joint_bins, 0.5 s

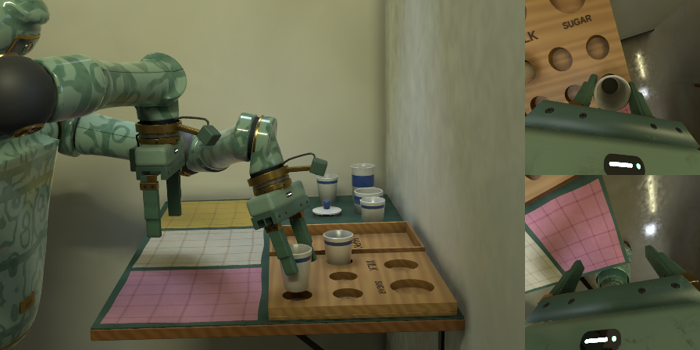R joints 131 32 -101 112 -100 103 -134, 457 -106 167, 0 0 -100, 0 -100 0, 110. L joints 93 -3 -66 61 88 -106 68, 660 -54 83, 33 -13 -94, -39 -92 -1, 53. Torso joints 195. Base. Camera 773 -1188 467, -14 97 -21, 99 14 -4

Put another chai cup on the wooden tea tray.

128 128 128 128 128 128 128 255 124 127 127 124 123 134 123 118 128 128 128 128
